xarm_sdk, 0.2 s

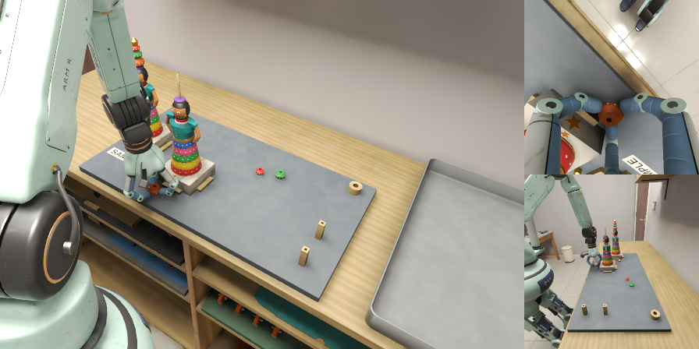R 336 175 18, 8 -7 -99, -26 96 -9, 28, tips 0 -23 132, 19 10 131, -18 11 132. Base. Camera -107 -354 678, 66 35 -67, 52 -85 7
arm.set_servo_cartesian([335.8, 174.5, 18.5, -174.9, 3.3, -164.3])
arm.set_gripper_position(165)
arm.move_thumb(0.0, -22.6, 131.7)
arm.move_index(18.8, 10.0, 130.7)
arm.move_middle(-18.4, 11.0, 131.7)
base.move(0.0, 0.0, 0.0)

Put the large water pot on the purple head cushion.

arm.set_servo_cartesian([335.9, 174.6, 28.0, -174.9, 3.4, -164.1])
arm.set_gripper_position(77)
arm.move_thumb(0.0, -18.6, 129.7)
arm.move_index(12.8, 8.2, 128.8)
arm.move_middle(-11.5, 7.1, 128.7)
base.move(-0.2, 0.2, 0.0)
